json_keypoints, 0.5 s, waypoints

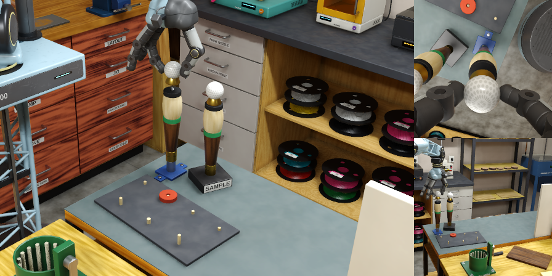R 593 148 1180, 2 -2 -100, -96 -27 -2, 37, tips 0 -32 176, 30 95 176, 0 28 178, -30 105 172. Base. Camera 1508 -875 1760, -54 69 -49, 77 63 4
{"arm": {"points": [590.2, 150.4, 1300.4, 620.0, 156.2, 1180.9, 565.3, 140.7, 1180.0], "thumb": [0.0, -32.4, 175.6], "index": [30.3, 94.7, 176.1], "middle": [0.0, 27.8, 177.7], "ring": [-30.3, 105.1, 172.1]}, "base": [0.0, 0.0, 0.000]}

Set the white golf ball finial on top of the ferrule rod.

{"arm": {"points": [589.9, 149.4, 1289.4, 612.7, 153.3, 1169.7, 572.0, 141.8, 1169.1], "thumb": [0.0, -19.8, 172.2], "index": [30.3, 94.3, 176.3], "middle": [0.0, 7.3, 171.0], "ring": [-30.3, 108.7, 169.7]}, "base": [-0.1, 0.0, 0.000]}
